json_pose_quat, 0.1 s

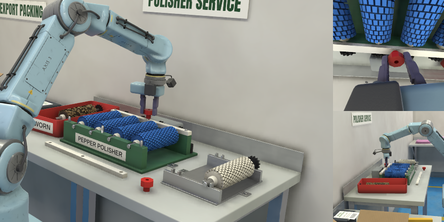R 627 57 102, 1 0 -100, -30 95 0, 30. Camera -361 -811 404, 75 62 -22, 65 -76 7
{"arm": {"position": [0.627, 0.057, 0.102], "rotation": [0.005, -0.151, 0.989, 0.001], "gripper": 0.030}}

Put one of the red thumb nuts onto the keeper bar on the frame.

{"arm": {"position": [0.629, 0.058, 0.101], "rotation": [0.005, -0.153, 0.988, 0.001], "gripper": 0.040}}
